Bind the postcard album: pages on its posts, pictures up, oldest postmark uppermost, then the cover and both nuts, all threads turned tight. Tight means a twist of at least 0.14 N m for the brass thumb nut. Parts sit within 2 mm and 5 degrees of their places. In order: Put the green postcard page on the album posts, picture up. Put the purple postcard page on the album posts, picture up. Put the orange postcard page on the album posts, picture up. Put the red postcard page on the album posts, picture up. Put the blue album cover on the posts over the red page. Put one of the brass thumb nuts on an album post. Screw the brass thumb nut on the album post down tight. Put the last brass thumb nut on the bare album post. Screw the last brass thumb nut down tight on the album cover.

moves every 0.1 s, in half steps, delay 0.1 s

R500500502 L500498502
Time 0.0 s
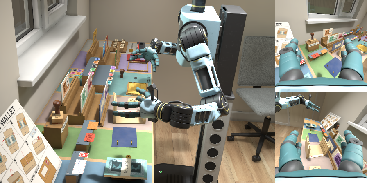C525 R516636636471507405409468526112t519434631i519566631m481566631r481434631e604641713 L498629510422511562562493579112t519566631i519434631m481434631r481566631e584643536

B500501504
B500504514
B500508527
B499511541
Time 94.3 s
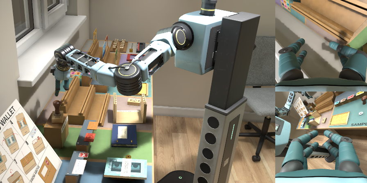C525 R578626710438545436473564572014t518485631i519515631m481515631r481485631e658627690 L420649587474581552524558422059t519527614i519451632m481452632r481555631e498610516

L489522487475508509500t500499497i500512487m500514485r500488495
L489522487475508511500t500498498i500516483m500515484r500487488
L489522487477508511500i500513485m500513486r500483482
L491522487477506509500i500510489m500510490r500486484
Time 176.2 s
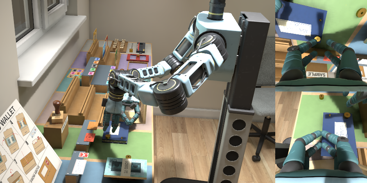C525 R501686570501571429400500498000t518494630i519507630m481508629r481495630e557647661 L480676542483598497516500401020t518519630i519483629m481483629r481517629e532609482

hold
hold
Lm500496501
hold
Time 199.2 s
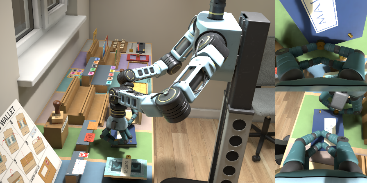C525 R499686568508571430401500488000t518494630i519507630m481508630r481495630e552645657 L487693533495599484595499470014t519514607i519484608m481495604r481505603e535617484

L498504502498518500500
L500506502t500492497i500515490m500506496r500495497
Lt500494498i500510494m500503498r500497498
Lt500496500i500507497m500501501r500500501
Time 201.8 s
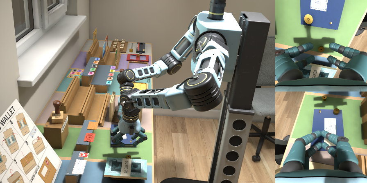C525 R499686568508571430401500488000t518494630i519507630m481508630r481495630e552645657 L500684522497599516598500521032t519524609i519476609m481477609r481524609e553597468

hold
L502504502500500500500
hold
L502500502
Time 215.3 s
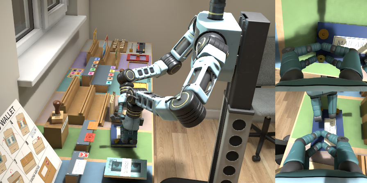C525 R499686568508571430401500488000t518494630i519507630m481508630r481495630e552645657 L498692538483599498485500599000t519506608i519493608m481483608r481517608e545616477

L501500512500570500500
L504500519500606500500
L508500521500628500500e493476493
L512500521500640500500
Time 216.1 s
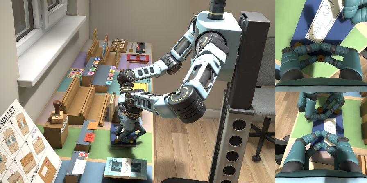C525 R499686568508571430401500488000t518494630i519507630m481508630r481495630e552645657 L500692543491599513583500556000t519506608i519493608m481483608r481517608e544612476

L526500503502648500500
L526498499502648500500
L525500493500650500500
L523500489500650500500e477498511
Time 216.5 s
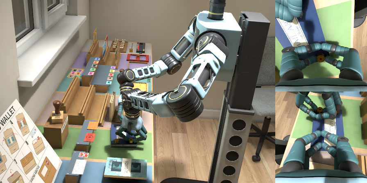C525 R499686568508571430401500488000t518494630i519507630m481508630r481495630e552645657 L505692544506599516594500465000t519506608i519493608m481483608r481517608e542611476

L520500484500648498500
L516498482498648498500
L510498479498648498500
L505500476500648500500
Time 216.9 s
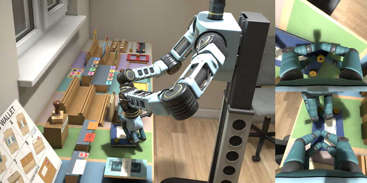C525 R499686568508571430401500488000t518494630i519507630m481508630r481495630e552645657 L508692541515599508545500411000t519506608i519493608m481483608r481517608e539611478

L501500476500648500500
L495500477500648500500
L490500479498648500500e481492510
L486498482498648500500
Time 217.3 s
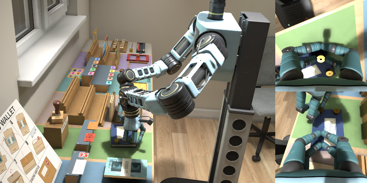C525 R499686568508571430401500488000t518494630i519507630m481508630r481495630e552645657 L508693537515599492453500412000t519506608i519493608m481483608r481517608e536611480

Rr500502499 L481498486498648500500
L479498490498648500500
L478500496500646500500
L480500500500634500500
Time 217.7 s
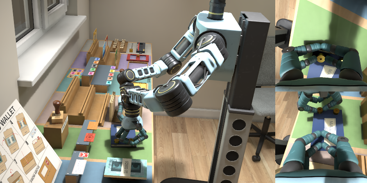C525 R499686568508571430401500488000t518494630i519507630m481508630r481495630e552645657 L505692534506598484405500467000t519506608i519493608m481483609r481517608e534609480

L482500502500614500500
L490498503500576500500
L496498504500540502500
hold
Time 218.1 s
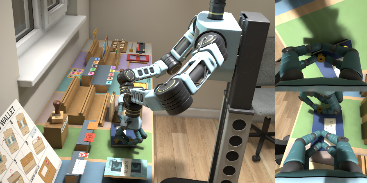C525 R499686568508571430401500488000t518494630i519507630m481508630r481495630e552645657 L501692534494598484407500537000t519506608i519493608m481483609r481517608e534608480

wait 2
Lr500498499
Lt500501500i500499500m500501499r500499499
Lt500507501i500494501m500499500r500501500
Lt500510500i500488501m500496500r500504500
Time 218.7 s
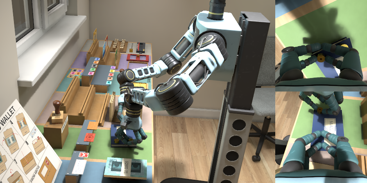C525 R499686568508571430401500488000t518494630i519507630m481508630r481495630e552645657 L501692534493598484408499540000t519507608i519492608m481483609r481517609e534608480

L500500500498502500500t500513501i500487501r500504501
Lm500496500r500504500
hold
L506494501500482500500t500502500m500499500r500501500
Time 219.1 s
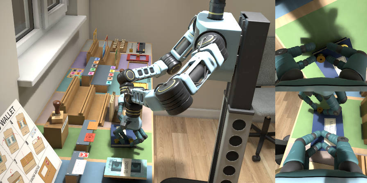C525 R499686568508571430401500488000t518494630i519507630m481508630r481495630e552645657 L501693534493598484409500540023t519519609i519480609m481479609r481521609e534608480

L510490499500450500500
Rr500503499 L516484500500412500500
L520480500500382500500
L523482507502366500500e500500500
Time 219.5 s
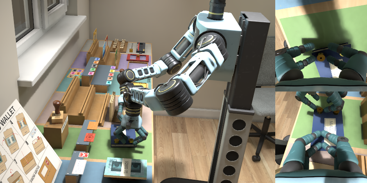C525 R499686568508571430401500488000t518494630i519507630m481508630r481495630e552645657 L502691534498598482400500510027t519521609i519478609m481478609r481522609e534608480

L521490512506358503500
L516496518507354505500
L510500521509352507500
L504502521507352509500
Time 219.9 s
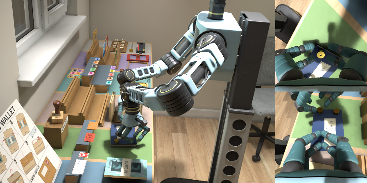C525 R499686568508571430401500488000t518494630i519507630m481508630r481495630e552645657 L506689536509599489424499435027t519521609i519478609m481478609r481522609e535608479

L498502520505352511500
L494502515503352512500
L491500511500352514500
L489500505498352514500e511500493
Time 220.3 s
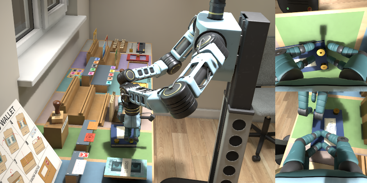C525 R499686568508571430401500488000t518494630i519507630m481508630r481495630e552645657 L505690539507600499499499400027t519521609i519478609m481478609r481522609e538609478

L490500501497352512500
L492500497495352511500
L495498493491352509500
L499498492489352507500
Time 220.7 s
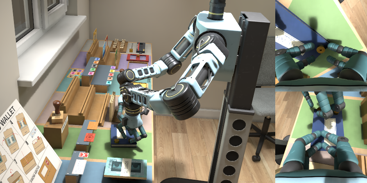C525 R499686568508571430401500488000t518494630i519507630m481508630r481495630e552645657 L503690539501600500567499426027t519521609i519478609m481478609r481522609e540610477

L503498490489352505500
L507498491488352503500
L513498491488352499500e497512508
L517496496488352497500
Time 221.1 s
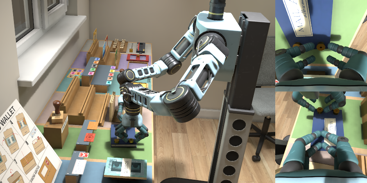C525 R499686568508571430401500488000t518494630i519507630m481508630r481495630e552645657 L503690537501600493599500513027t519521609i519478609m481478609r481522609e540612478

L520496500489352495500
L521496506489352493500
L521496512491352491500
L518500518495352491500
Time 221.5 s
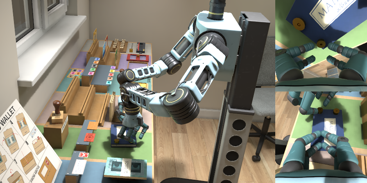C525 R499686568508571430401500488000t518494630i519507630m481508630r481495630e552645657 L507689537511599492556500583027t519521609i519478609m481478609r481522609e540615479

L510508521499352494500e512508497
L504514521500370498500e513504495
L500512516500404498500
L499510512500436500500
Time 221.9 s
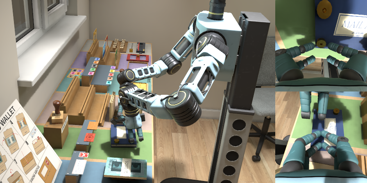C525 R499686568508571430401500488000t518494630i519507630m481508630r481495630e552645657 L508691540517599503479500598027t519521609i519478609m481478609r481522609e542616479

L499508512500456500500e514518504
L497506512500462502500e544562517
L499506508500464500500e569592532
L502506500500472500500e565582532
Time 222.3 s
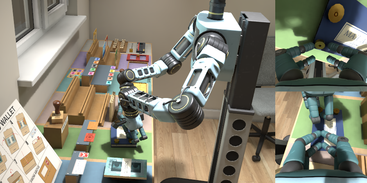C525 R499686568508571430401500488000t518494630i519507630m481508630r481495630e552645657 L507692543515599508453500589027t519521609i519478609m481478609r481522609e545620479

hold
hold
hold
hold
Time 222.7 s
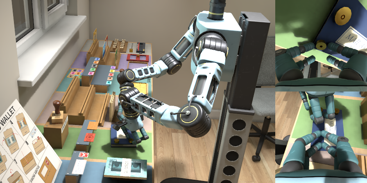C525 R499686568508571430401500488000t518494630i519507630m481508630r481495630e552645657 L508693542515598510445500584027t519521609i519478609m481478609r481522609e553630483

hold
Lt500495500i500505500m500505500r500495500
hold
Lt500495500i500505500r500495500
Lt500496500i500505500m500505500r500495500
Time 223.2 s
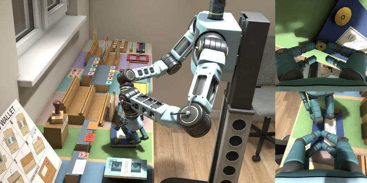C525 R499686568508571430401500488000t518494630i519507630m481508630r481495630e552645657 L508693542514599509445500584021t519518609i519481609m481481609r481519609e553630483

Lt500498498i500504497m500503498r500497498
Lt500496497i500507495m500506496r500494496
Lt500493494i500511492m500508493r500492493
Lt500494496m500507495r500493495
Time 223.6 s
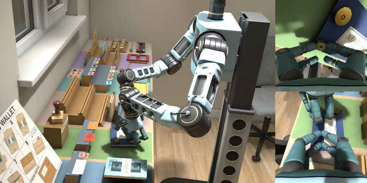C525 R499686568508571430401500488000t518494630i519507630m481508630r481495630e552645657 L508693542514599509445500584016t519516608i519484609m481486607r481514607e553630483

L502498498500514500500t500493497i500509495m500505498r500495498
L505498494500546500500t500496499i500506498m500499503r500501503
L505498489500582500500t500497499i500504499m500496504r500504504
L506498483500612500500t500498500i500503499m500495504r500505504
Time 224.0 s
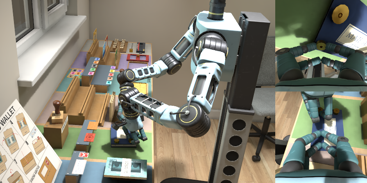C525 R499686568508571430401500488000t518494630i519507630m481508630r481495630e552645657 L508693541516598507458500591015t519516608i519484609m481491604r481508605e553630483

L502500478500632500500t500498499r500504502
L499500476500642500500t500497499i500504498m500498501r500502501
L495500477500646500500t500496498i500505497m500501499r500499499
L490500479500648500500t500495497i500507496m500502498r500497498
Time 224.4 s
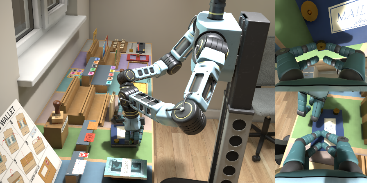C525 R499686568508571430401500488000t518494630i519507630m481508630r481495630e552645657 L508693538516599495530500595016t519516609i519484609m481487607r481512607e549627483

L486500482498648500500m500503498
L481500486498648500500t500494497i500508495m500503498r500497498
L479500490498646498500t500495497
L476500495498646498500
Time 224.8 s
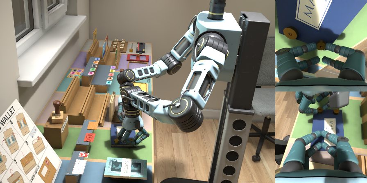C525 R499686568508571430401500488000t518494630i519507630m481508630r481495630e552645657 L506693534508599485587501550015t519515608i519484609m481490605r481510605e545624482

L476500501500646498500i500507496m500500501r500501500
L477500505500648500500t500496498m500499501e489470487
L479500512500648500500i500506497r500501501e492468485
L482500516500648500500r500501501
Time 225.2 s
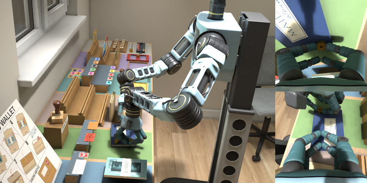C525 R499686568508571430401500488000t518494630i519507630m481508630r481495630e552645657 L501693534494598484595500468015t519515608i519484609m481491605r481509605e544620480

L486500520500648500500
L489500523500648500500
L495500526498648500500
L499500526498646500500
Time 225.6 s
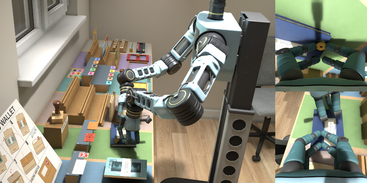C525 R499686568508571430401500488000t518494630i519507630m481508630r481495630e552645657 L498693538484599495529500404015t519516608i519484609m481490606r481510606e543615478

L505500525500646500500
L509500523500646500500
L514500522500648500500
L518500518500648502500
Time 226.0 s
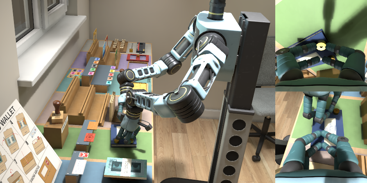C525 R499686568508571430401500488000t518494630i519507630m481508630r481495630e552645657 L498693542486599508448500415015t519516609i519484609m481490606r481510606e543612476

L522500515502648500500
L525500511502648500500
L525500507502642500500
L524500503500628500500
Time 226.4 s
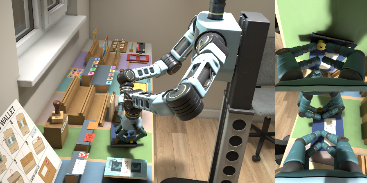C525 R499686568508571430401500488000t518494630i519507630m481508630r481495630e552645657 L502693544497599516402500482015t519516609i519484609m481490606r481510606e542610476

L518500498500600500500
L512500497500562500500
L506500499
hold
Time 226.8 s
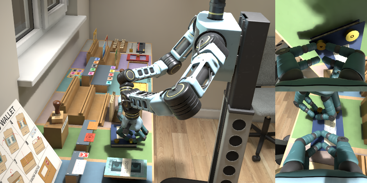C525 R499686568508571430401500488000t518494630i519507630m481508630r481495630e552645657 L505693544506599516406500535015t519516609i519484609m481490606r481510606e540609476

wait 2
Rm500498499 Lt500497498i500505497
Rr500502499 L502500502502502500500t500499499i500502499
Lt500501500i500499500m500499500r500501500
L500498502500494500500t500503500i500497500m500497500r500503500
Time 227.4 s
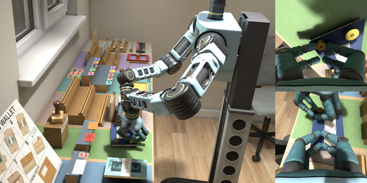C525 R499686568508571430401500488000t518494630i519507630m481508629r481495629e552645657 L505693544507599516407500537016t519516608i519484609m481490606r481510606e540609477

L496496502500466500500t500505500i500495500m500495500r500505500
L490494503500432500500t500506500i500494500m500491501r500509501e502492496
L484490502500398502500t500503500i500496500m500492502r500508502
L480488500500374502500i500498500m500494502r500506502
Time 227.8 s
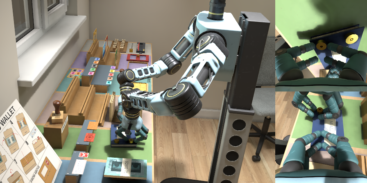C525 R499686568508571430401500488000t518494630i519507630m481508629r481495629e552645657 L504692544503599517401500515027t519522609i519479609m481484606r481516606e541609476

L480492498500360500500m500496502r500504502
L479496492500356500500m500498502
L481498488500354500500i500501500
L484498484500352502500m500499501
